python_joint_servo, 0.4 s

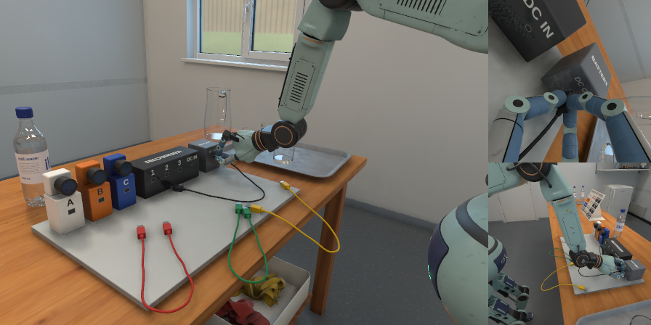R joints 20 61 97 -25 -47 71, 661 -179 69, 88 -1 -48, 23 -87 43, 6, tips 0 -13 145, 3 2 142, -13 8 145. Torso joints 291. Base. Camera 95 548 389, 52 -78 -34, -82 -56 5
arm.servo_j([0.352, 1.056, 1.685, -0.441, -0.819, 1.242])
arm.gripper.move(0.006)
arm.move_thumb(0.000, -0.013, 0.145)
arm.move_index(0.003, 0.002, 0.142)
arm.move_middle(-0.013, 0.008, 0.145)
torso.move(0.291)
base.move(0.000, 0.000, 0.000)

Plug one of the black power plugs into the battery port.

arm.servo_j([0.342, 1.076, 1.630, -0.443, -0.787, 1.257])
arm.gripper.move(0.014)
arm.move_thumb(-0.001, 0.012, 0.128)
arm.move_index(-0.007, -0.004, 0.135)
arm.move_middle(0.015, -0.019, 0.117)
